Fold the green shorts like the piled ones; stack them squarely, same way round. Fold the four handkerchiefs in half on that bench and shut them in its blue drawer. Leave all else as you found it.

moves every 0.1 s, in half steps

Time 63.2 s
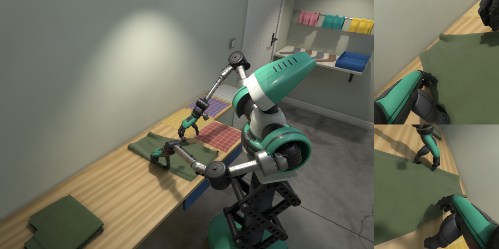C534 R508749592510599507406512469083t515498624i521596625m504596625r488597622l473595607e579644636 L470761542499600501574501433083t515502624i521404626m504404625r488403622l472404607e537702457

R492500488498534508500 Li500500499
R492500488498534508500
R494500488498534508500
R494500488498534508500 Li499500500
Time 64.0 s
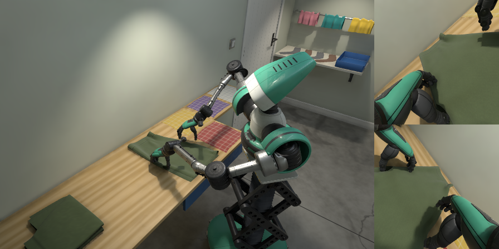C534 R505749586500600500402500520083t515498624i521596625m504596625r488597622l473595607e578660640 L470761542499600501574501433083t515502624i521404625m504404625r488403622l472404607e537702457

R490520488500532502500
R490528488502528500500
R492528490500524498500
R494522494500518500500
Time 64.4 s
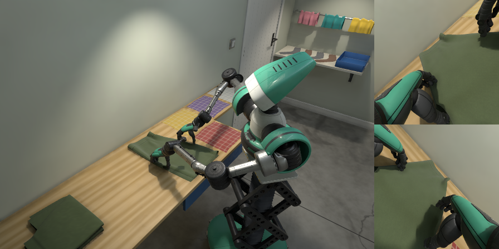C534 R503755584500600500408500538083t515498624i521596625m504596625r488597622l473595607e572673641 L469761542499600501574501433083t515502624i521404625m504404625r488403622l472404607e537702457

R498514496500510500500
hold
Li501500500
Lm499502501
hold
R498502500
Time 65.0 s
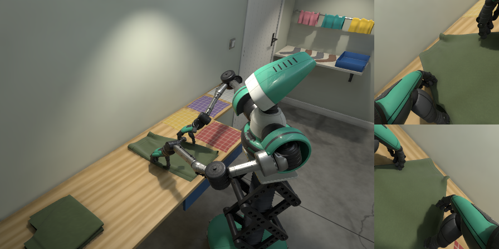C534 R503756584500600500409500541083t515498624i521596625m504596625r488597622l473595607e570676641 L470761542499600501574501433083t515502624i521404625m504404625r488403622l472404607e537702457

R498504500 Li500500501m500502501
R498508498
R498510498
R498512500
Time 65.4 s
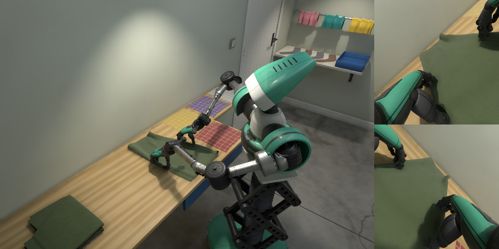C534 R503758584500600500409500541083t515498624i521596625m504596625r488597622l473595607e570678640 L470761542499600501574501433083t515502624i521404626m504404626r488403622l472404607e537702457

R500512500
R500510500 Li500500499
R500508500
R498506500
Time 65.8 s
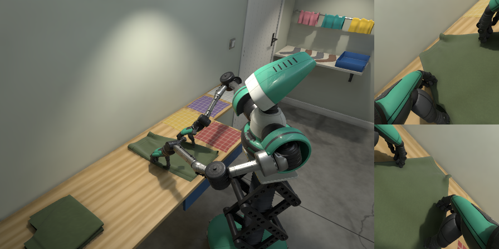C534 R503760584500600500409500541083t515498624i521596625m504596625r488597622l473595607e570679640 L469761542499600501574501433083t515502624i521404625m504404626r488403622l472404607e537702457

Li499500500
Lm500502500
R500500500
hold
R500502500
R500504500 L502508498i501500500
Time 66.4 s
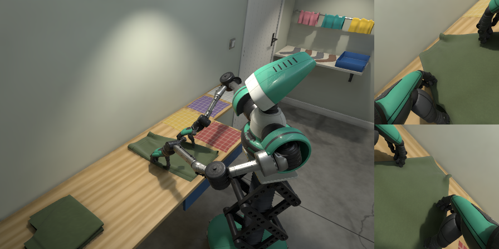C534 R503760584500600500409500541083t515498624i521596625m504596625r488597622l473595607e569679640 L469761542499600501574501433083t515502624i521404625m504404625r488403622l472404607e537702457

R500506500
R500508500
R500508500
R500508500
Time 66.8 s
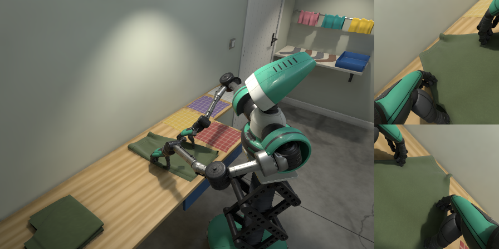C534 R503761584499600500409499541083t515498624i521596625m504596625r488597622l473595607e569680640 L470761542499600501574501433084t515502624i521404625m504404625r488403622l472404607e537702456

R500508500
R500506500500500498500 L500510498m499502501
R500506500
Rm500500501
hold
Ri500499500
hold
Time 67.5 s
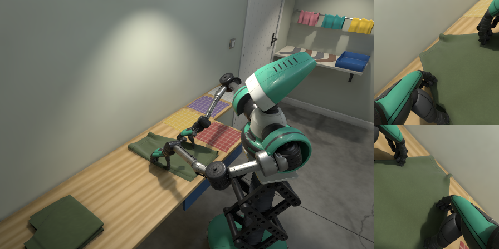C534 R503761584499600501409499541084t515497624i521596625m504596625r488597622l473595607e569681640 L470761542499600501574502433084t515502624i521404625m504404625r488403622l472404607e537702457

Ri499499500 Li500501501
Rm501500501
R500508500t500506500i500494500m500495500r500496500l500495502 Lt500495500i500505500m500506500r500504500l500504502
L500508498i500503499m500505500
Rt500506500i500495500m500495500l500495502 Lt500495500m500505500r500504500l500504502
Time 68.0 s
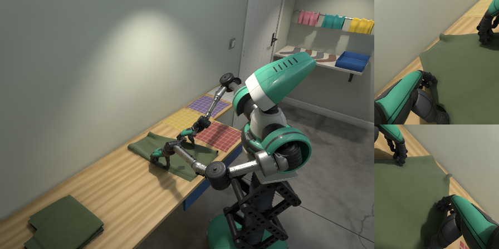C534 R503762584499600501409499541079t515499624i521592625m504594625r488594622l473591608e569681640 L469761542499600501574502433078t515499624i521406625m504405625r488406622l472407608e537702457

R500506500t500507500i500494500m500495500r500496500l500495501 Lt500495500i500505500m500506500r500505500l500503501
Rt500508500i500494500m500494500 L502508498t500495500i500507501l500504501
Ri500494500r500496500l500496500 L502510498t500495500i500507501m500506501r500505500l500505500
Rt500508501i500494501m500495501r500496500l500496500 Lt500495500i500506500m500506501r500505500l500502500
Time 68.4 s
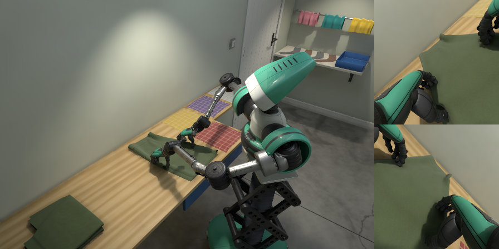C534 R503762584499600501409499541071t515503624i521588625m504591625r488590622l473586610e569681640 L469761542499600501574501433070t515494624i521410625m504409625r488411622l473415610e537702457

Ri500494501m500495501r500496500 Lt500495500r500505500l499499499
Rt500507500m500495500r500496500l500496500 Li500505500m500505500r500505500l499497498
R502508500m500495500r500496500 Lt500496500i500506500m500505500r500505500l499497498
Rm500495500r500495500l500497500 Lt500495500m500505500r500505500l499497498
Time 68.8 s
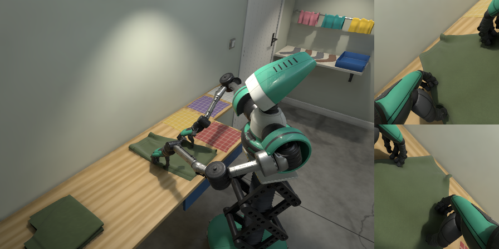C534 R503761584499600500409499541063t515507624i521584626m504587625r488584622l473581610e569680640 L470761542499600501574502433063t515490624i521413625m504412625r488418622l473417611e537702457

Rt500506500m500495500r500495500l499497500 L500508496i500506500m500505501r500505500l499492498
Rt500506500m500495500r500495500l500497500 Lt500496500i500506500m500505501r500505500
Ri500497499m500495500r500495500l500497500 L500510496t500496500r500505500
R502506500t501506500m500495500r500495500l500496500 Lt500496500i500505500m500505500r500505500
